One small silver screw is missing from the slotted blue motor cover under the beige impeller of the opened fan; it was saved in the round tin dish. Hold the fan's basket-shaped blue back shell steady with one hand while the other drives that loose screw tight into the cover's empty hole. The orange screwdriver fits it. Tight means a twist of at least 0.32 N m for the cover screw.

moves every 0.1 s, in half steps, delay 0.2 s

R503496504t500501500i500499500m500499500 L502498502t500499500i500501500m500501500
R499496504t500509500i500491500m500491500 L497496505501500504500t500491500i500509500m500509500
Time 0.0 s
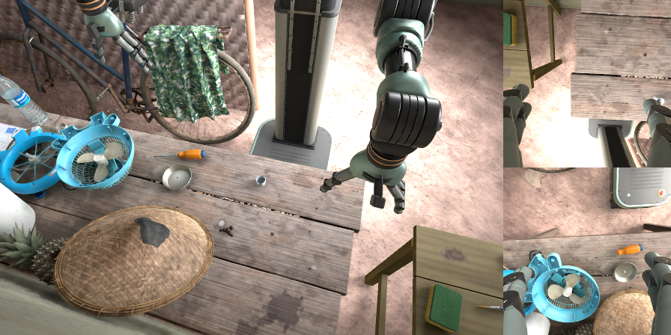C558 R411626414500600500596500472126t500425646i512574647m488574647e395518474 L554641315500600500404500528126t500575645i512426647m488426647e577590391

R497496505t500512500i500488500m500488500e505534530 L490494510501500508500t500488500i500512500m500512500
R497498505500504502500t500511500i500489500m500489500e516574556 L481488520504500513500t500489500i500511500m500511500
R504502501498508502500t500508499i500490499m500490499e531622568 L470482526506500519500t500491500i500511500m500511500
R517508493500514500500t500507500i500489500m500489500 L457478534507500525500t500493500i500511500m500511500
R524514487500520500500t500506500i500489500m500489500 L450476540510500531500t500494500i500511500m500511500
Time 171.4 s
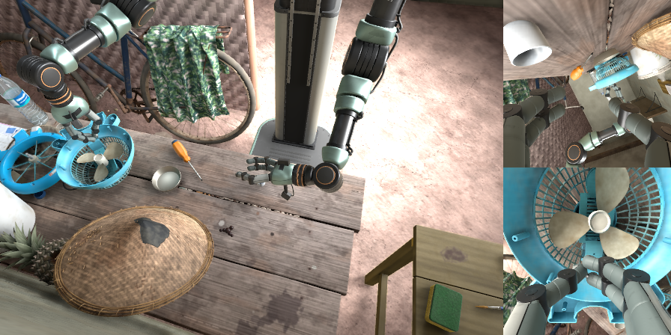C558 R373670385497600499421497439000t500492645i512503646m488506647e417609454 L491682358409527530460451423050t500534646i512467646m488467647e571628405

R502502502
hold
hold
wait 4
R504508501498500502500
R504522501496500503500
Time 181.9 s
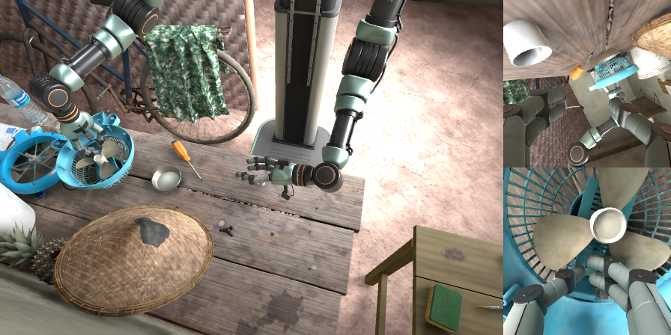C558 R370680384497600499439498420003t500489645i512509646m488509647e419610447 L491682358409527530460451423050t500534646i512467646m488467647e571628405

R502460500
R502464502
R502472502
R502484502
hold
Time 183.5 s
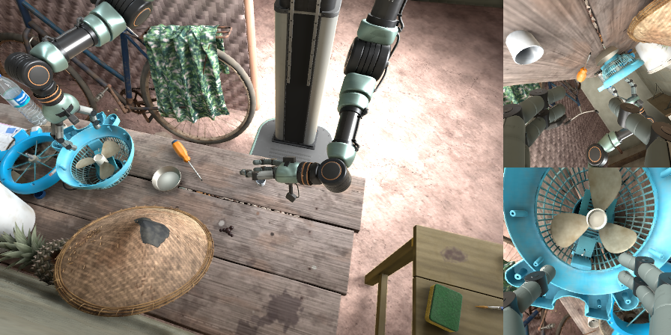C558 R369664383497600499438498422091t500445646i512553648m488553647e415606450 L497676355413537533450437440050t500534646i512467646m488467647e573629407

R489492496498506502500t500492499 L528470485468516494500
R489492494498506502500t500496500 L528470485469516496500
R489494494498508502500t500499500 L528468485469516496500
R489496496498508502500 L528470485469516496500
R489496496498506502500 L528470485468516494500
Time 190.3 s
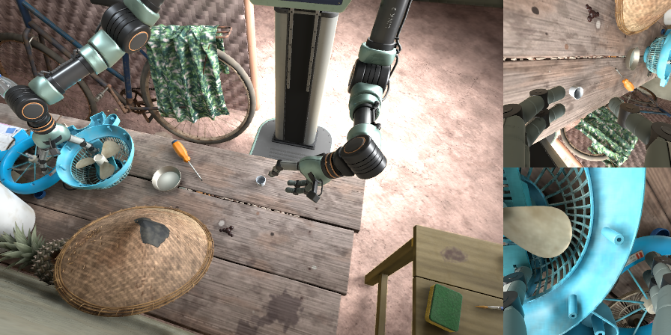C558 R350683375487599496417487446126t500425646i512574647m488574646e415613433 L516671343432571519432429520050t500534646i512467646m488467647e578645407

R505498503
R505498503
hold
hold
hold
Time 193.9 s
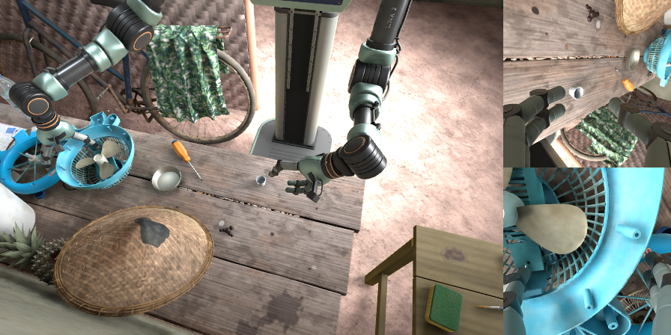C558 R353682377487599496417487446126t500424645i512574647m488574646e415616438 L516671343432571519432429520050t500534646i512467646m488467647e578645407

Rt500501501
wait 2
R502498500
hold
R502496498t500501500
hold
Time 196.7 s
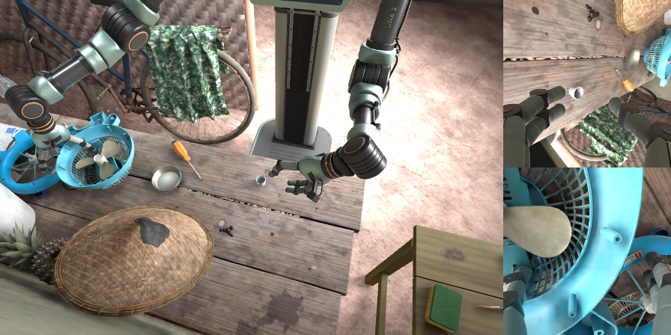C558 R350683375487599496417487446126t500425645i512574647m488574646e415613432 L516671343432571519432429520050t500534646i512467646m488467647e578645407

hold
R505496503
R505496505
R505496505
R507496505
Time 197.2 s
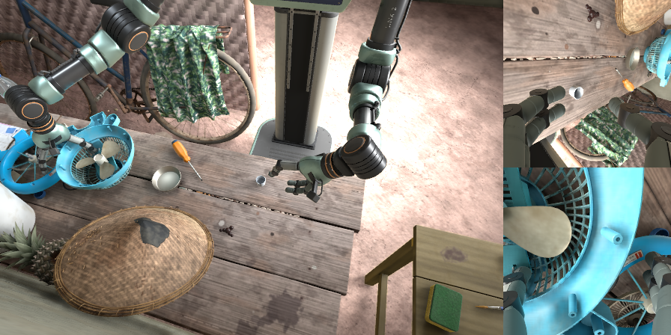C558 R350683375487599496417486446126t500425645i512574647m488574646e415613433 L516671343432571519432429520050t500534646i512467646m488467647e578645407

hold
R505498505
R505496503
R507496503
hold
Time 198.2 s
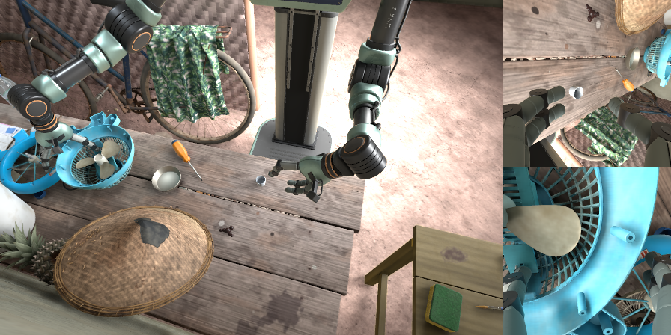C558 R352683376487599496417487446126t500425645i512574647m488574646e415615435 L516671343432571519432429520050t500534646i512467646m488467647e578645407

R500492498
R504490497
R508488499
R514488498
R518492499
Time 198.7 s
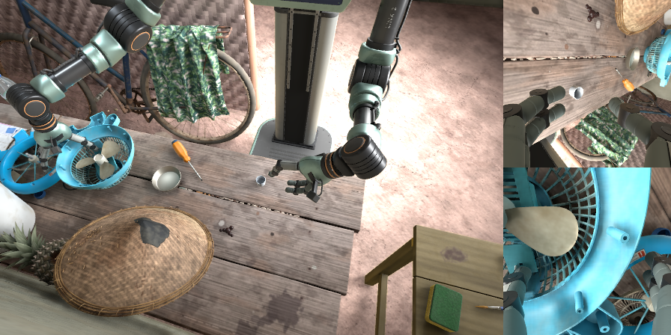C558 R352682375487599496417486446126t500425645i512574647m488574646e415615435 L516671343432571519432429520050t500534646i512467646m488467647e578645407

R523496502
R521498506
R518502507
R511504506
R507506505
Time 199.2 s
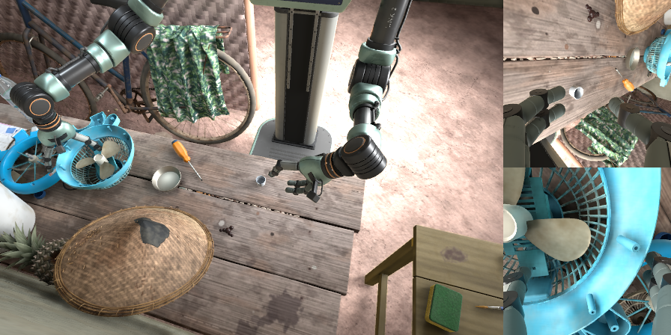C558 R356681376486599496417486446126t500425645i512574647m488574646e416618439 L516671343432571519432429520050t500534646i512467646m488467647e578645407

R505504503
R502502502
hold
hold
hold
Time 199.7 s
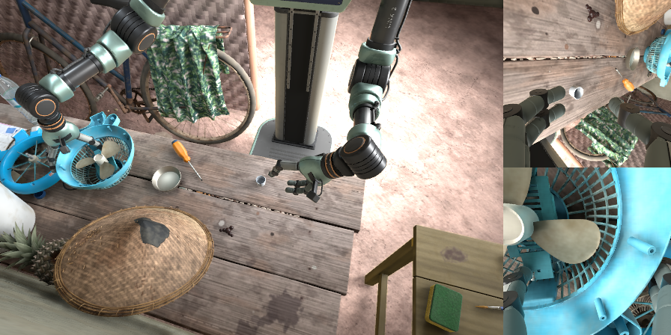C558 R357683376487599496417486446126t500425645i512574647m488574646e416619439 L516671343432571519432429520050t500534646i512467646m488467647e578645407

R500498502
hold
R500498500
R500498500
hold
R498496500
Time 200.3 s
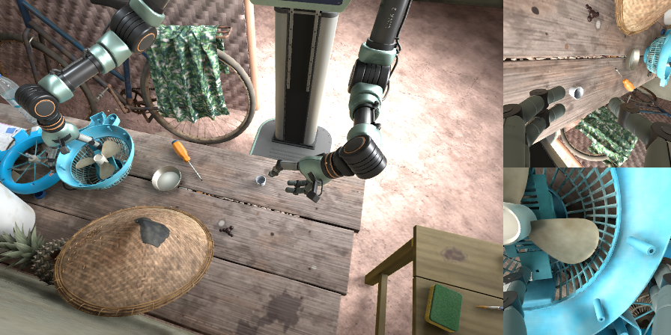C558 R356683376487599496417487446126t500424645i512574647m488574646e416618439 L516671343432571519432429520050t500534646i512467646m488467647e578645407

hold
R498496500
hold
hold
R502498502
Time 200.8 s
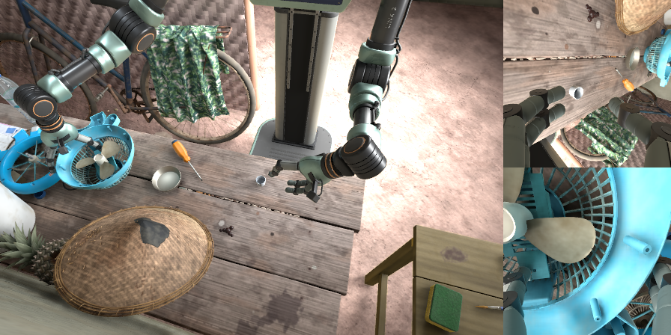C558 R355683376487599496417487446126t500424645i512574647m488574646e416618438 L516671343432571519432429520050t500534646i512467646m488467647e578645407

hold
hold
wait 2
R500496500
hold
R500498500
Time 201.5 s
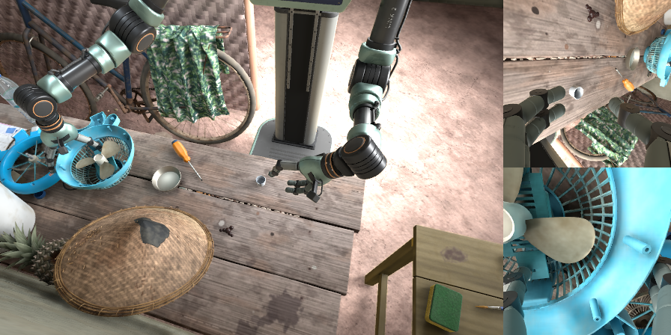C558 R355683376487599496417487446126t500424645i512574647m488574646e416618438 L516671343432571519432429520050t500534646i512467646m488467647e578645407

R500498500
hold
hold
hold
R502494502t500501501
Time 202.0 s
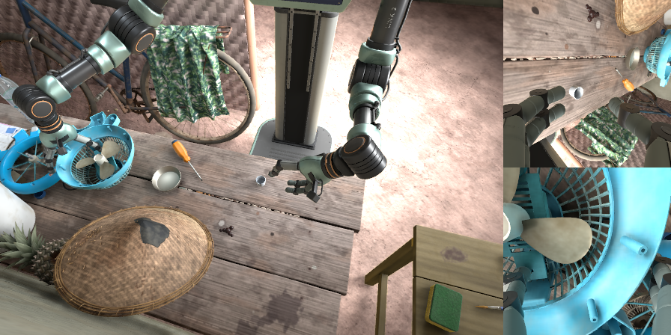C558 R355683375487599496417487446126t500424645i512574647m488574646e416617437 L516671343432571519432429520050t500534646i512467646m488467647e578645407

R504492501
R504488501500496500500
R502484502500492500500
R500486502500486500500
R500490502500484500500t500500499
R502496502500484500500
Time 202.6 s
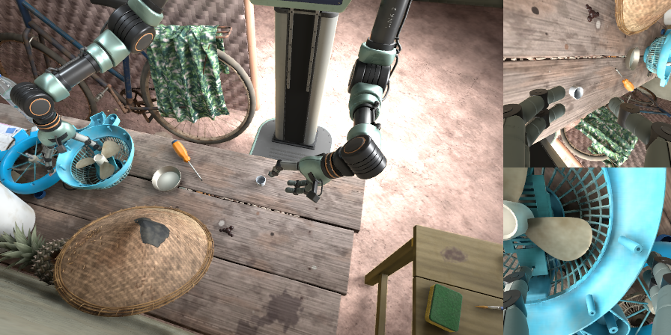C558 R355681375487599495420487442126t500425646i512574647m488574646e415617438 L516671343432571519432429520050t500534646i512467646m488467647e578645407

R502500502500486500500
hold
R500500502
hold
hold
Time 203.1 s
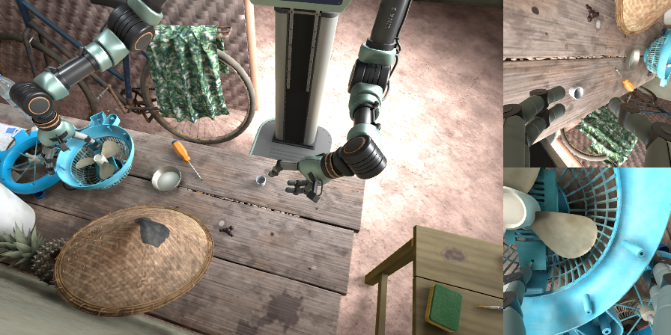C558 R355681375488599494426487434126t500425645i512574647m488574646e415617438 L516671343432571519432429520050t500534646i512467646m488467647e578645407

hold
R504498501
R504500501
hold
R502500502
R501498506498508502500
R500498510498516502500
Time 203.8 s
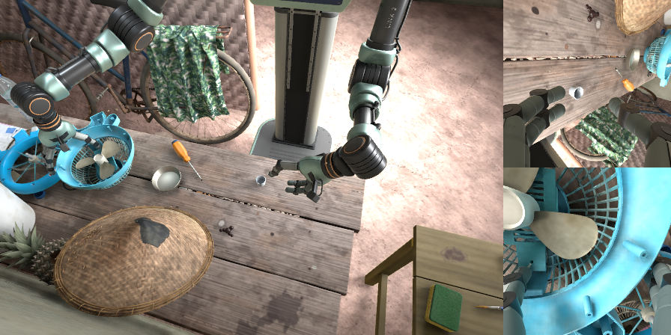C558 R355682375488599494426487434126t500425645i512574647m488574646e415617438 L516671343432571519432429520050t500534646i512467646m488467647e578645407

R498498513500520500500t500500501
R498498511500522500500
R498498511500522500500
R498498513500522500500
R498498513500520502500
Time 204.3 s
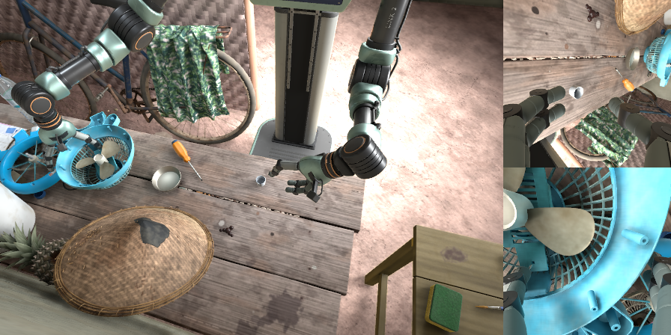C558 R354682377487599496416487447126t500424645i512574647m488574646e415617439 L516671343432571519432429520050t500534646i512467646m488467647e578645407

R500498512500518502500
R501498508500512500500
Rt500501500
hold
hold
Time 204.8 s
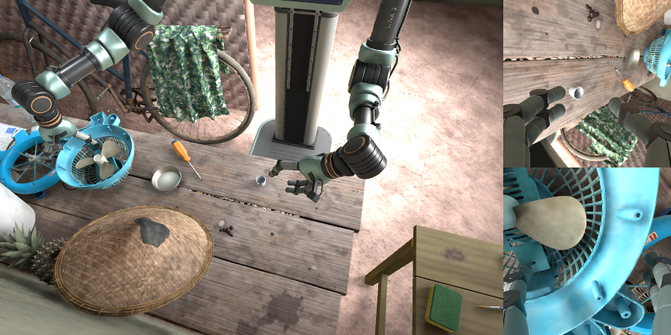C558 R353682380486599498409487460126t500425646i512574647m488574646e415617440 L516671343432571519432429520050t500534646i512467646m488467647e578645407

hold
hold
hold
R504494499498494502500
R505490495498488500500
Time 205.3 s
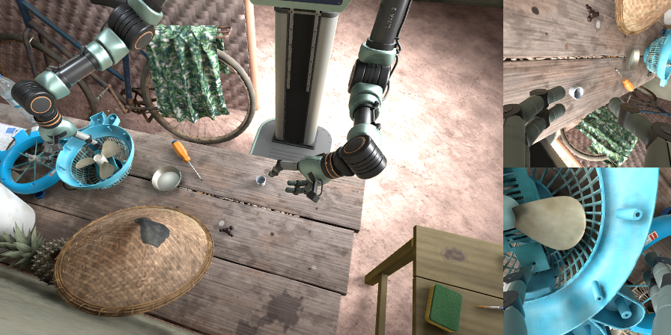C558 R354682380486599498409487460126t500425646i512574647m488574646e415617440 L516671343432571519432429520050t500534646i512467646m488467647e578645407

R504492489500476500500
R501494486500468500500
R507498484500464500500
R510498486500468500500
R511502492500478500500
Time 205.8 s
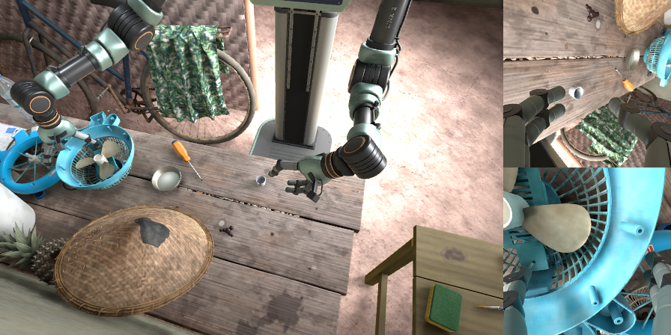C558 R354681377487599495420487441126t500425646i512574647m488574646e415617439 L516671343432571519432429520050t500534646i512467646m488467647e578645407

R506500497500490502500
R504502501500496502500
hold
hold
hold
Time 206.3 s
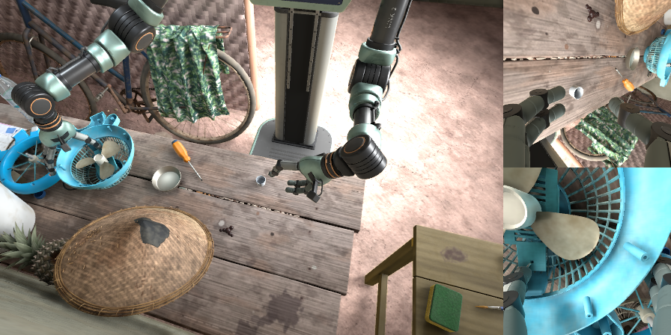C558 R355682375487599494428487432126t500425645i512574647m488574646e416618438 L516671343432571519432429520050t500534646i512467646m488467647e578645407

R499500506498510500500
R498502511498520500500
R496502513498524500500
R496500513500526500500
R496500513500526502500
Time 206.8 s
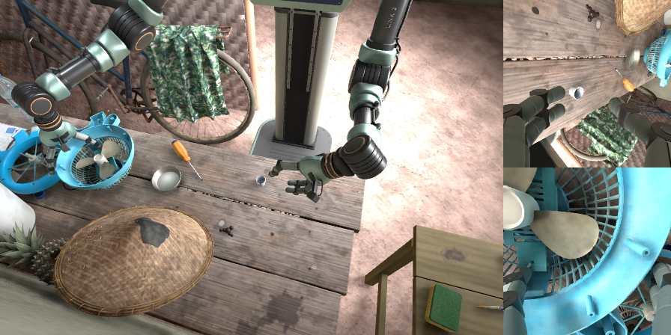C558 R355682377487599495421487441126t500425645i512574647m488574646e415617439 L516671343432571519432429520050t500534646i512467646m488467647e578645407

R498500513498524502500
R499500514498524502500
R499500514500524502500
hold
R501500504498506500500
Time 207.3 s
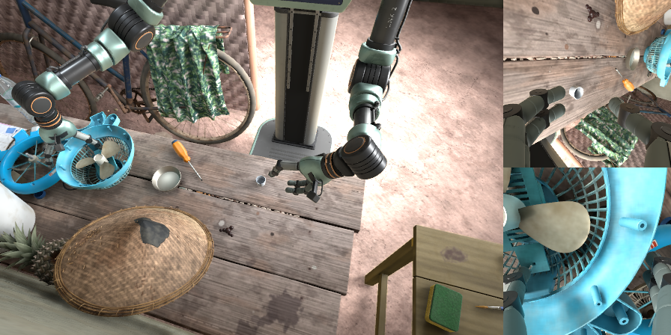C558 R354682380486599498410487459126t500424645i512574647m488574646e415617440 L516671343432571519432429520050t500534646i512467646m488467647e578645407

hold
hold
R500498502500500502500t500502501
hold
hold
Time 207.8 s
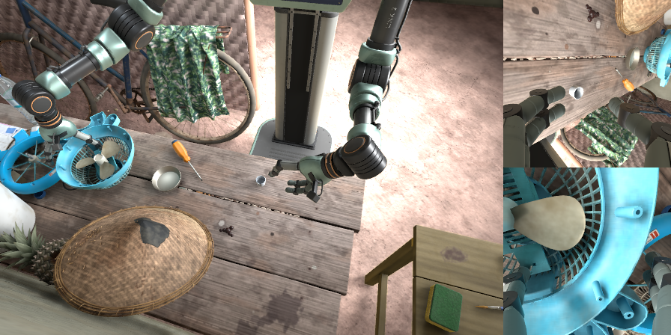C558 R353682380486599498409487462126t500424645i512574647m488574646e415617440 L516671343432571519432429520050t500534646i512467646m488467647e578645407

Rt500503501
hold
R506498497500494502500
R512498488500484502500
R516500479498474500500
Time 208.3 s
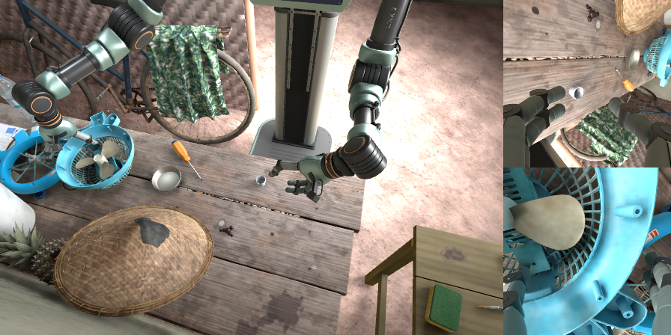C558 R354682380486599498409487462126t500425645i512574647m488574646e415618440 L516671343432571519432429520050t500534646i512467646m488467647e578645407

R516500475498468500500t500502501
R510500478500472500500t500499500
hold
R501498496
R498498500498500502500
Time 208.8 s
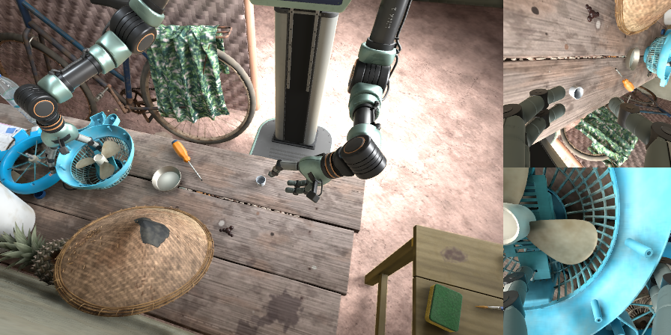C558 R356683375487599496419487442126t500425646i512574647m488574646e416618437 L516671343432571519432429520050t500534646i512467646m488467647e578645407

R498496498
R496496501
R496498501500500500500
R498498500
R500496500t500501500
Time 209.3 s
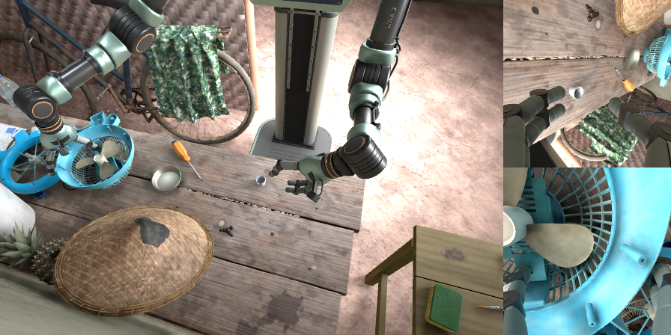C558 R355683374487599495420486442126t500424645i512574647m488574646e416617436 L516671343432571519432429520050t500534646i512467646m488467647e578645407

hold
R500498502
hold
hold
hold
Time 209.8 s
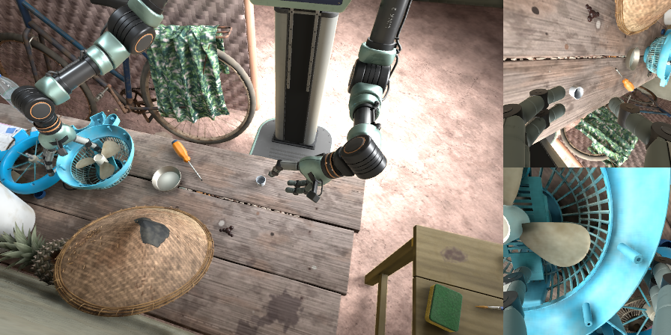C558 R355683374487599495420486442126t500425645i512574647m488574646e416617435 L516671343432571519432429520050t500534646i512467646m488467647e578645407

hold
R504496501
R506492501
R502486502
R494482503
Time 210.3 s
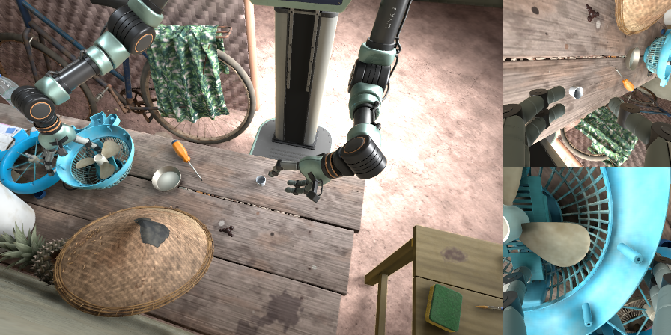C558 R355683374487599495420486442126t500425645i512574647m488574646e416617436 L516671343432571519432429520050t500534646i512467646m488467647e578645407

R484486501
R476494500
R480502500
R488508502
R499506504
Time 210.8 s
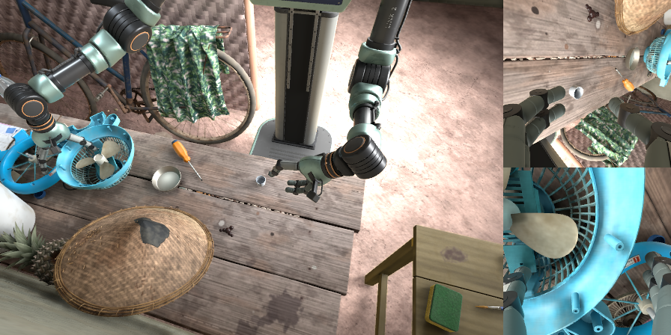C558 R350682374487599495420487442126t500425645i512574647m488574646e415613432 L516671343432571519432429520050t500534646i512467646m488467647e578645407

R503504504
hold
R502498502
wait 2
R503496504
R505496505
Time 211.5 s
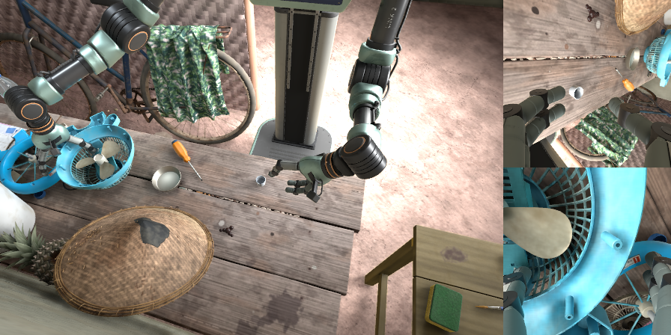C558 R350683374487599495420486442126t500425645i512574647m488574646e415612431 L516671343432571519432429520050t500534646i512467646m488467647e578645407

hold
R507496503
R507496503
R507496503
R507496503
